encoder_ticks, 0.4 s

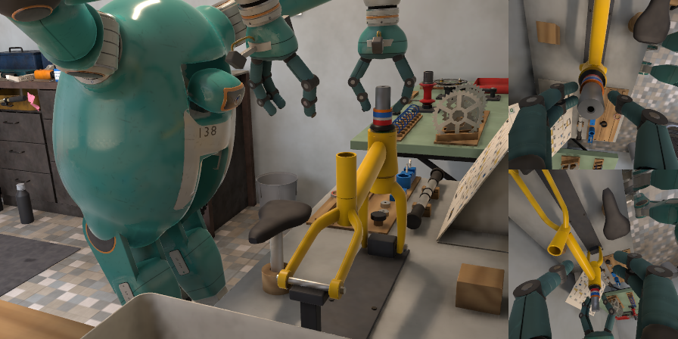R joints 105 83 -70 127 111 -70 -92, 384 -146 361, 12 33 -94, -94 34 0, 58, tips 0 -38 145, 12 37 147, -12 37 147. L joints 116 53 -87 98 -71 83 -106, 468 89 323, 1 -1 -100, -99 -10 -1, 43, tips 0 30 145, 12 -30 146, -12 -30 147. Torso joints 464. Base. Camera 743 -920 522, -47 83 -30, 88 47 -6
3240,2991,1248,3496,3314,1247,1004,58,0,-38,145,12,37,147,-12,37,147,3371,2652,1053,3168,1235,2988,838,43,0,30,145,12,-30,146,-12,-30,147,464,0,0,2048

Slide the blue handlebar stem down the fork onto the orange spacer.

3242,2992,1249,3496,3316,1246,1004,58,0,-37,145,12,37,147,-12,37,147,3370,2787,1021,3246,1235,2976,914,43,0,30,145,12,-29,146,-12,-29,146,463,0,0,2048
